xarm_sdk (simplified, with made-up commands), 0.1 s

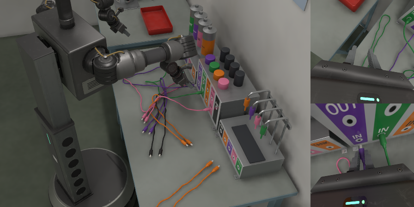R 603 -219 58, 57 -26 -78, -43 -90 0, 15. L 535 301 158, 58 0 -82, 0 -100 0, 34. Base. Camera -486 -1296 1420, 44 56 -70, 79 -62 -1
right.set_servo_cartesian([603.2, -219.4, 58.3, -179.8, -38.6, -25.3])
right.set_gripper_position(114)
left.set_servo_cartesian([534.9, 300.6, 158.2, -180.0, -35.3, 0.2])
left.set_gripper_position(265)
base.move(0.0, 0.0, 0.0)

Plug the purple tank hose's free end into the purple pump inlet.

right.set_servo_cartesian([605.1, -219.5, 58.4, -179.8, -38.6, -25.3])
right.set_gripper_position(2)
left.set_servo_cartesian([534.8, 300.5, 158.3, -180.0, -35.3, 0.2])
